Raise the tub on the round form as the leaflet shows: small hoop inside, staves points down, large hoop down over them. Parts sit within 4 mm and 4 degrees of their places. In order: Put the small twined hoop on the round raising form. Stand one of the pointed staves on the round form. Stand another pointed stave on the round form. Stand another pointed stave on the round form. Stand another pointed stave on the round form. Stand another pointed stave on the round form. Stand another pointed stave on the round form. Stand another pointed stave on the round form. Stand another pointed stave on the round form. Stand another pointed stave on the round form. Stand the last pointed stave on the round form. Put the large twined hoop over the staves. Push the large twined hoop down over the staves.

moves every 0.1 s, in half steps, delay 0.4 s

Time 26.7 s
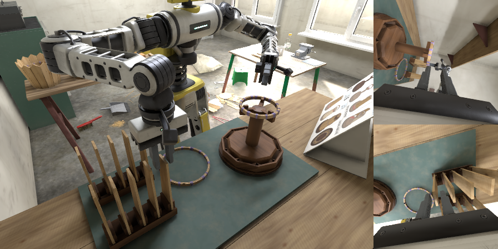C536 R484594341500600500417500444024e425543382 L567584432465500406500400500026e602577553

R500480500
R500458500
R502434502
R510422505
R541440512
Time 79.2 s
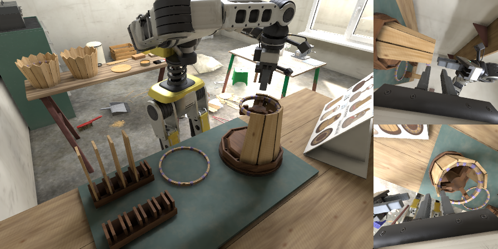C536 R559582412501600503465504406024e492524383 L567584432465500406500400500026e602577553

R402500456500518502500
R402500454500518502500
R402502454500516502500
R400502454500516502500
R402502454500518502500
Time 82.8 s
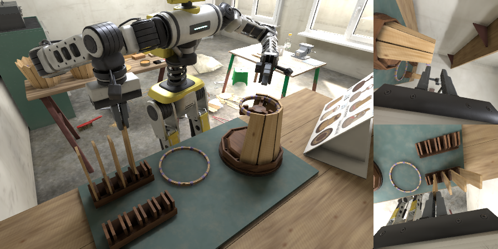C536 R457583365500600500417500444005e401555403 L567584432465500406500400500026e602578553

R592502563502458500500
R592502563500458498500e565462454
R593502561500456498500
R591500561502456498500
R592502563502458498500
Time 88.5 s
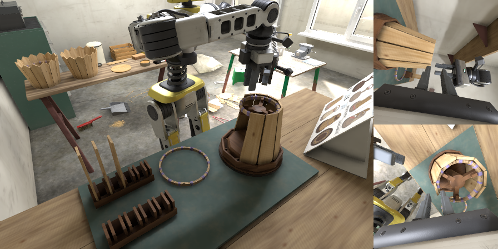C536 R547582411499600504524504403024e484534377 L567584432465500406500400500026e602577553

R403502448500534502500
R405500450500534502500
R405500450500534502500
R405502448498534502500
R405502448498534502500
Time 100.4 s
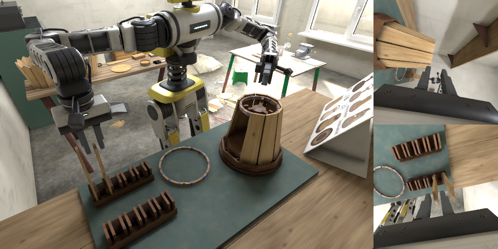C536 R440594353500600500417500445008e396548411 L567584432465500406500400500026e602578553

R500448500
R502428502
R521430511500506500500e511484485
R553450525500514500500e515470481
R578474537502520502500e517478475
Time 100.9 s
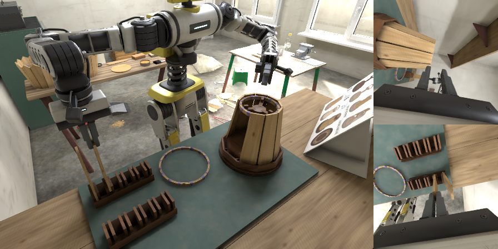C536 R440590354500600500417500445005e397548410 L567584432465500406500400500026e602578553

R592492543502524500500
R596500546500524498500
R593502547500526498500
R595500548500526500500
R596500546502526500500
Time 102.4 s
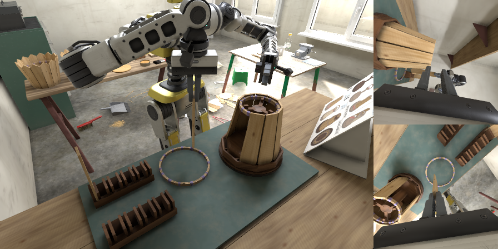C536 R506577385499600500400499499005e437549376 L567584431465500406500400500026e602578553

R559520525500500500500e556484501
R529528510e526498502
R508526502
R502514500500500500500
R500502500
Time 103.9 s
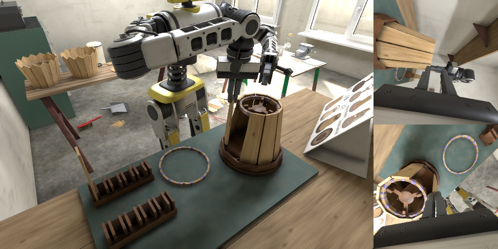C536 R533587397497600500400497504005e467542373 L567584432465500406500400500026e602578553

R498504500500500500509
hold
hold
R500498500
R500488500
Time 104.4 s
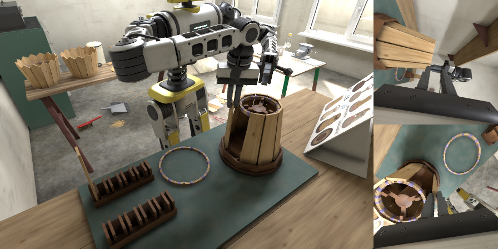C536 R533591397497600500400497504015e467544373 L567584432465500406500400500026e602578553

R502480500
R512486499
R520494499
R520500499
R514500499
R508500500
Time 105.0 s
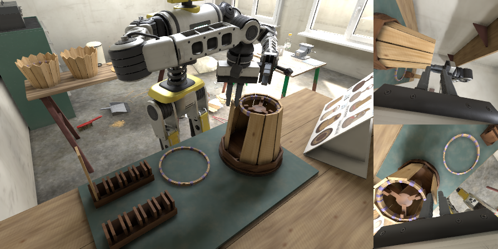C536 R533588397497600500400497504014e468544373 L567584432465500406500400500026e602578553

R506500500
R506496500
R504488500500500500510
R500474500
R496466500
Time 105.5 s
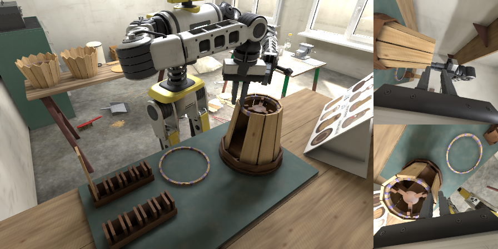C536 R537588397497600500400497504014e472543373 L567584432465500406500400500026e602578553

R496476500
R500492500
hold
R500500500
R496500498
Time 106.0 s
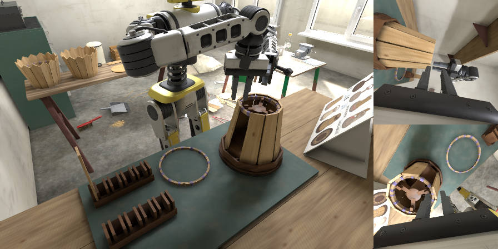C536 R537583397497600500400497504024e472541373 L567584432465500406500400500026e602578553

R480500491500498500500
R461500482500494500500
R434500470500488500500
R414502461500484500500
R404502454500484500500
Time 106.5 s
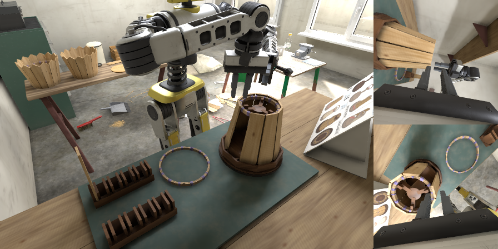C536 R537582397497600500400497504024e472541373 L567584432465500406500400500026e602578553

R402500454500484500500
R400500454500484500500
R400502454500484500500
R401502452500482500500
R400502454500482500500
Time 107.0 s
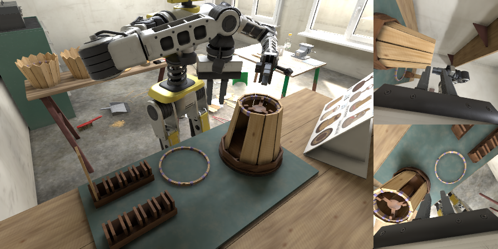C536 R516582387498600500400498491024e451543373 L567584432465500406500400500026e602578553

R400500454500484500500
R401500452500484500500
R401502452500482500500
R400502454500482500500
R400500454500482500500e453512549 Le500500500
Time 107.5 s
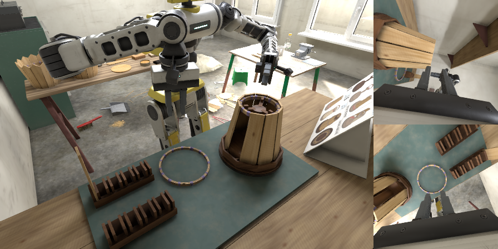C536 R488582374499600500403499475024e422547383 L567584432465500406500400500026e602578553

R402500454500482500500
R402502454500484500500
R400502454500484500500
R402504454500482500500e478492531
R410510457498484500500e482482527 Le500498500
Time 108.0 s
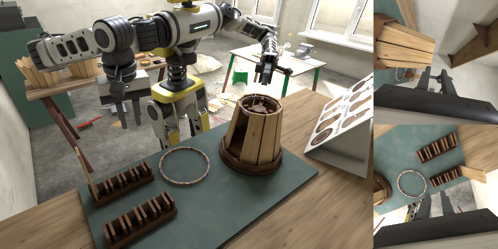C536 R460582362500600500409500460024e405549399 L567584432465500406500400500026e602578553

R436530468498488502500e487484523
R463546482
R486548491500498500500
R496540498500498500500
R500524500
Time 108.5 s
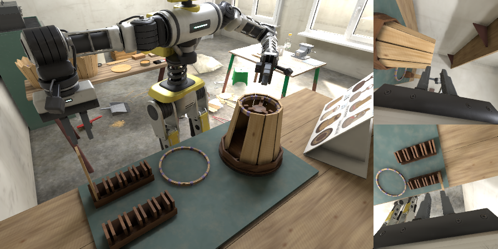C536 R435585350501600500415501447024e398548408 L567584432465500406500400500026e602577553

hold
R502500500
hold
R500498500500500500476
hold
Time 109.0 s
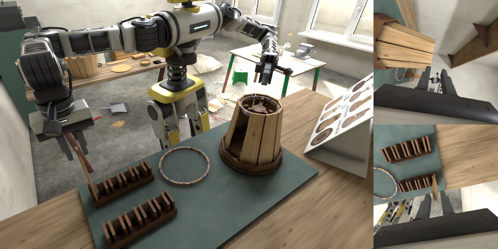C536 R431595348500600500417500444024e396547410 L567584432465500406500400500026e602578553

hold
hold
R502498500
R502482500
R500460500
R500440502
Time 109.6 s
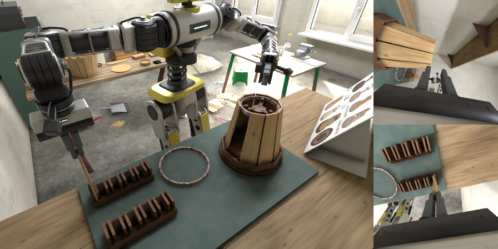C536 R431594348500600500417500444005e396547411 L567584432465500406500400500026e602578553

R506428502
R533438512e511484485
R567460522500500500500e513474483
R586482529e515482479
R596496534
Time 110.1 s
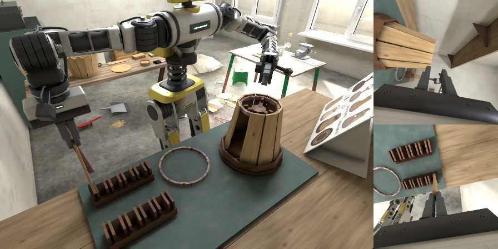C536 R432584348500600500417500444005e397547410 L567584432465500406500400500026e602578553

R598500534
R598500534
R598500534
R598502534
R598502534
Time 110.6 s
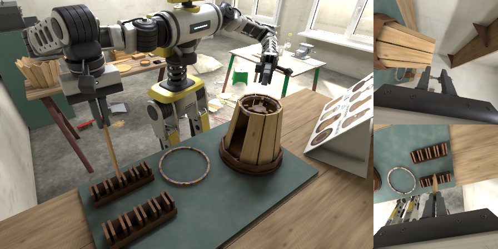C536 R452576355499600500417499445005e401543403 L567584431465500406500400500026e602578553

R598500534
R598500534e575514448 Le500500502
R596500534
R596500534
R598502534e586500463
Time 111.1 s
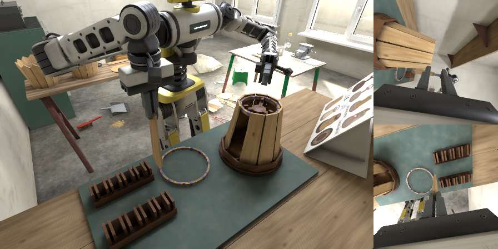C536 R479577365500600500417500445005e415548389 L567584431465500406500400500026e602578553

R598500534e584480473 Le500498500
R598498534500500498500e581466481
R598498534e581458487
R596500534e585462493
R584508531
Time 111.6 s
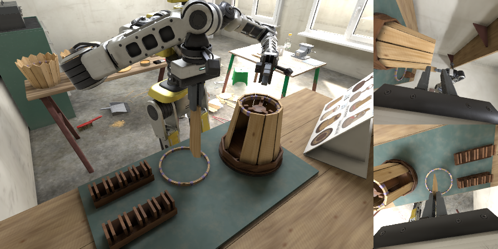C536 R507577374499600500417499444005e438550376 L567584431466500406500400500026e602578553

R569516524500500500500
R543526515
R518530507
R504518502
hold
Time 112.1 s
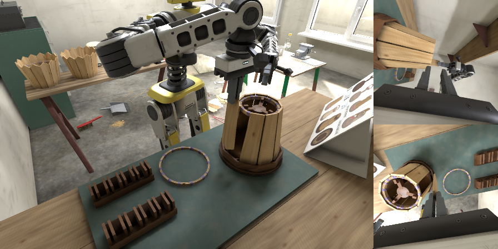C536 R532578383500600500417500445005e461542373 L567584432465500406500400500026e602578553

hold
R502510502498500502500
R504520504
R504526504498500504500
R504526502
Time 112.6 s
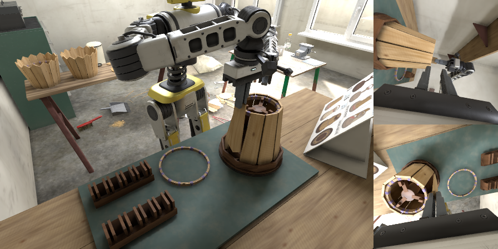C536 R536582384500600500417500445005e467543373 L567584432465500406500400500026e602578553

R502524502
R500520500
R498514498
R498508498500500502510
R500504498498500500509
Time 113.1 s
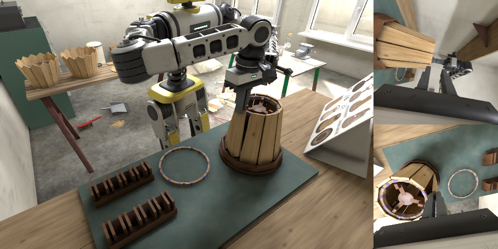C536 R537588385497600498417497445005e468545373 L567584432465500406500400500026e602578553

R500500500
R500488502500500500500
R502480502
R510484507
R517494511
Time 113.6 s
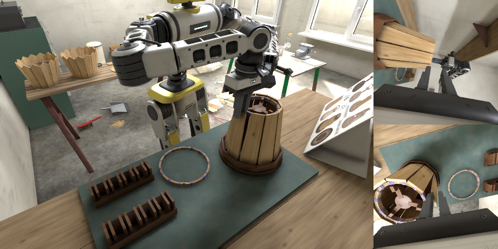C536 R537591385497600498417497445014e468547372 L567584431465500406500400500026e602578553

R518500509
R512500507
R508500504
R506500504
R504496502
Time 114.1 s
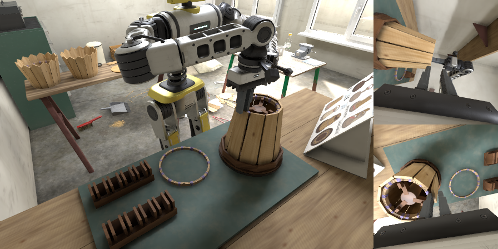C536 R539588387497600498417496445014e470545373 L567584432465500406500400500026e602578553

R502488502500500500510
R500474500
R498466498
R498476500
R498492500
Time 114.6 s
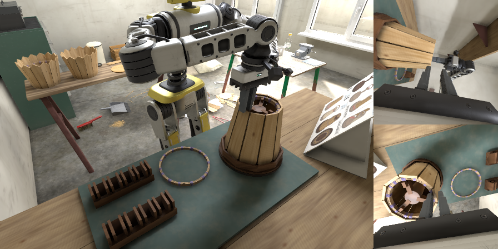C536 R541587388497600498417496445014e473545373 L567584432465500406500400500026e602578553

hold
hold
R500500500
hold
hold
R482500493500496500503
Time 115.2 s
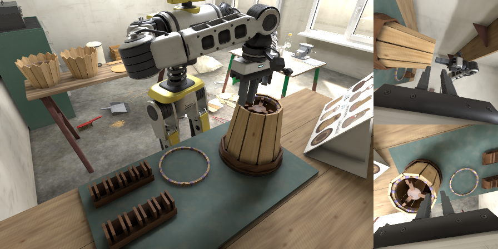C536 R540582387497600498417496445024e473543373 L567584432465500406500400500026e602578553

R463500486500492500500
R437498476500490498500
R420498469502488498500
R410500465502486498500
R406500464502484500500e401504510
R406500464502484500500e399502518
R406504462502486500500
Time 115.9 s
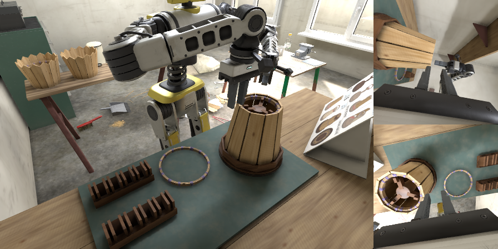C536 R530581383498600498420497440027e465543372 L567584432465500406500400500026e602578553

R408520463500488500500
R414536467500488500500
R428558472502490500500
R443576477502494500500
R457588483500498500500
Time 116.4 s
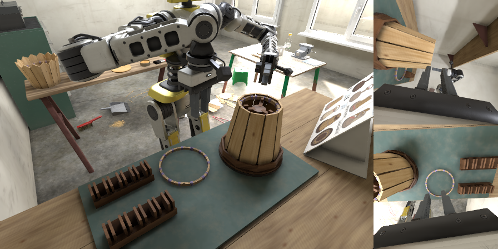C536 R504582373500600499429499429027e437545376 L567584432465500406500400500026e602577553

R465594488
R471594488
R475592489
R480584493
R488574495
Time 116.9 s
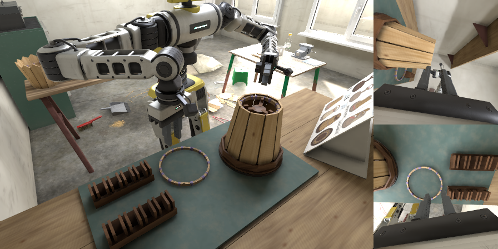C536 R488602367500600500434500425027e419549386 L567584432465500406500400500026e602577553

R494564498
R498556500
R500544500
R500532500
R500518500
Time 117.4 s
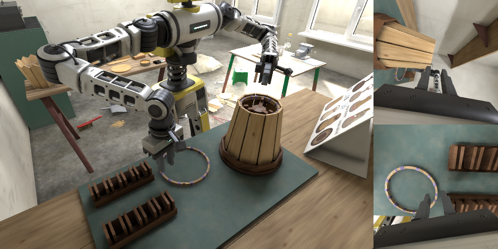C536 R482625365500600500434500425027e416551388 L567584432465500406500400500026e602577553

R500508500
hold
hold
hold
R500508502
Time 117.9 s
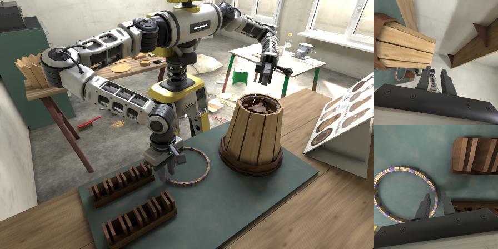C536 R482634365500600500434500425027e418553386 L567584432465500406500400500026e602577553

R500516504
R500518502
R500514500
R500508500
R500504500
hold
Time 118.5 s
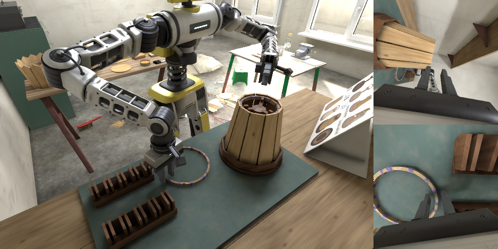C536 R482637365500600500434500425027e418554386 L567584432465500406500400500026e602578553

hold
hold
R500500500500500500473
hold
hold
hold
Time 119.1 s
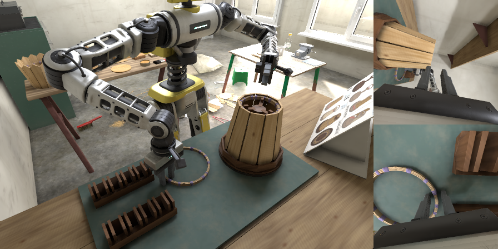C536 R482639365500600500434500425027e419554386 L567584432465500406500400500026e602577553

R500490500 L498500496
R500470500 L495500486
R500452500 L491500479
R500440500 L491500479
R500430500 L491500479
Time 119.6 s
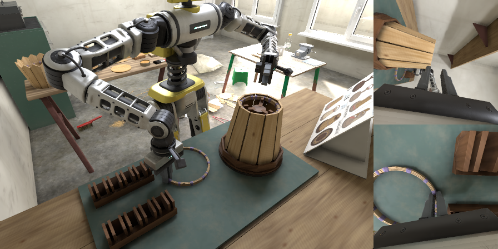C536 R482638365500600500434500425006e419554386 L567584431465500406500400500026e602577553

R500420500500504500500 L491500477
R500410500500506500500 L493500478
R500402500500508500500 L491500479
R500398500502510500500 L491500479502500500500
R502398500502510500500 L493500480
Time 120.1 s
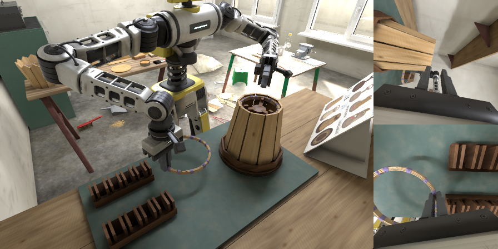C536 R482623365500600500434500425006e416551388 L565584426465500406500400500026e603580548

R512402503500510502500 L495500486
R529408510500510502500
R553428519500510500500e552490463 L500500498e500502500
R578460529502510500500e569486458
R592484533500510500500 L500500500
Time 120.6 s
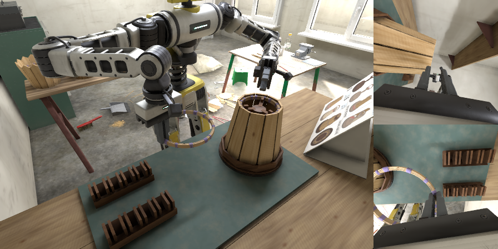C536 R482595365501600500427500431006e414549390 L563584420465500406500400500026e604581541

R598498536500510500500
R600500536500508500500
R598500536500508498500
R594502534500508498500
R584504531
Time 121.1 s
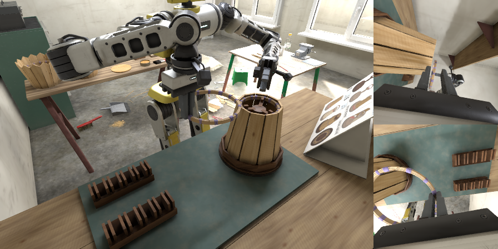C536 R501582372500600499421499438006e429546380 L563584420465500406500400499026e604582540

R573506526500504500500
R561508522
R549510517
R537508514
R523506509
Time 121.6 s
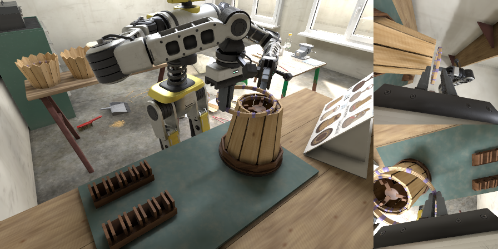C536 R526582381500600500417499444006e455545373 L563584420465500406500400499026e604582540

R512502505
hold
hold
hold
L497498490
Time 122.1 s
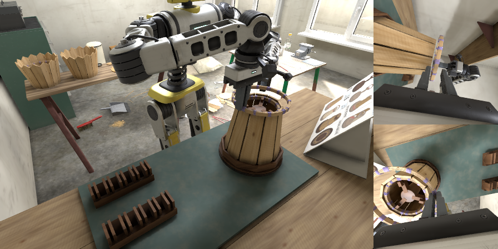C536 R537585385499600500417499445006e468545373 L563584420465500406500400499026e604582540

L493496482
L493496480
L495500484
L497500490
L498500494
hold
